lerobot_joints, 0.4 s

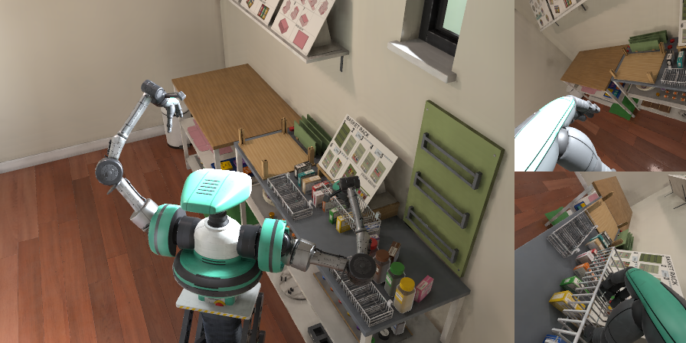R joints 132 104 -98 122 91 -74 -23, 427 -422 242, 21 -28 -94, 81 58 1, 46, tips 16 18 124, 21 79 125, 5 79 126, -12 75 121, -28 74 109. L joints 8 138 49 79 126 -96 25, 394 267 576, 0 0 -100, -100 0 0, 96, tips 15 12 123, 21 -106 124, 4 -106 125, -13 -107 122, -28 -104 102. Torso joints 219. Base. Camera -1122 -465 1543, 77 21 -60, 23 -97 -4
{"right_j1.pos": 132.3, "right_j2.pos": 104.0, "right_j3.pos": -98.0, "right_j4.pos": 121.5, "right_j5.pos": 90.7, "right_j6.pos": -73.6, "right_j7.pos": -23.4, "right_grip.pos": 48, "right_thumb_x.pos": 15.9, "right_thumb_y.pos": 17.6, "right_thumb_z.pos": 124.4, "right_index_x.pos": 21.5, "right_index_y.pos": 78.8, "right_index_z.pos": 125.5, "right_middle_x.pos": 4.5, "right_middle_y.pos": 79.1, "right_middle_z.pos": 125.6, "right_ring_x.pos": -12.2, "right_ring_y.pos": 74.9, "right_ring_z.pos": 121.2, "right_little_x.pos": -27.7, "right_little_y.pos": 74.2, "right_little_z.pos": 109.2, "left_j1.pos": 7.9, "left_j2.pos": 138.2, "left_j3.pos": 49.0, "left_j4.pos": 78.9, "left_j5.pos": 125.5, "left_j6.pos": -96.1, "left_j7.pos": 25.3, "left_grip.pos": 100, "left_thumb_x.pos": 15.0, "left_thumb_y.pos": 12.0, "left_thumb_z.pos": 123.1, "left_index_x.pos": 21.1, "left_index_y.pos": -105.7, "left_index_z.pos": 124.2, "left_middle_x.pos": 4.0, "left_middle_y.pos": -106.2, "left_middle_z.pos": 125.3, "left_ring_x.pos": -12.6, "left_ring_y.pos": -106.9, "left_ring_z.pos": 121.5, "left_little_x.pos": -28.2, "left_little_y.pos": -104.4, "left_little_z.pos": 102.2, "t1.pos": 219.0, "forward.pos": 0.0, "left.pos": 0.0, "turn_left.pos": 0.0}

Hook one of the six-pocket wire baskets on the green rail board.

{"right_j1.pos": 133.0, "right_j2.pos": 109.0, "right_j3.pos": -98.4, "right_j4.pos": 108.9, "right_j5.pos": 94.6, "right_j6.pos": -75.3, "right_j7.pos": -41.5, "right_grip.pos": 33, "right_thumb_x.pos": 16.4, "right_thumb_y.pos": 52.7, "right_thumb_z.pos": 113.4, "right_index_x.pos": 20.2, "right_index_y.pos": 57.5, "right_index_z.pos": 120.6, "right_middle_x.pos": 4.7, "right_middle_y.pos": 66.0, "right_middle_z.pos": 122.3, "right_ring_x.pos": -11.8, "right_ring_y.pos": 71.7, "right_ring_z.pos": 120.8, "right_little_x.pos": -27.6, "right_little_y.pos": 74.5, "right_little_z.pos": 109.1, "left_j1.pos": 7.9, "left_j2.pos": 138.1, "left_j3.pos": 49.0, "left_j4.pos": 79.0, "left_j5.pos": 125.5, "left_j6.pos": -96.1, "left_j7.pos": 25.4, "left_grip.pos": 100, "left_thumb_x.pos": 15.0, "left_thumb_y.pos": 12.0, "left_thumb_z.pos": 123.1, "left_index_x.pos": 21.1, "left_index_y.pos": -105.7, "left_index_z.pos": 124.2, "left_middle_x.pos": 4.0, "left_middle_y.pos": -106.2, "left_middle_z.pos": 125.3, "left_ring_x.pos": -12.6, "left_ring_y.pos": -106.9, "left_ring_z.pos": 121.5, "left_little_x.pos": -28.2, "left_little_y.pos": -104.4, "left_little_z.pos": 102.2, "t1.pos": 219.4, "forward.pos": 0.1, "left.pos": 0.0, "turn_left.pos": 0.0}
